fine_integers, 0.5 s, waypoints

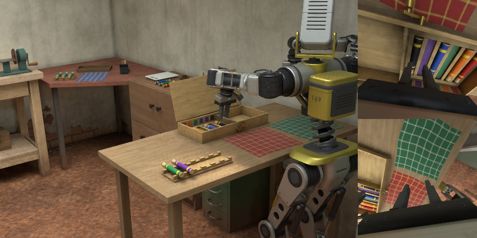R 358 -200 241, 0 0 -100, -77 -64 0, 40. L 574 71 78, 17 2 -98, -11 99 0, 26. Base. Camera -1274 1376 833, 83 -46 -32, -50 -87 -4
35771,-19955,24140,28425,-13303,31,4002,57421,7058,7769,-1620,29620,196,2608,0,0,0

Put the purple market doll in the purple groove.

35741,-19947,24151,28421,-13302,40,4002,50201,16256,9580,-1488,29589,178,3308,-16,0,1
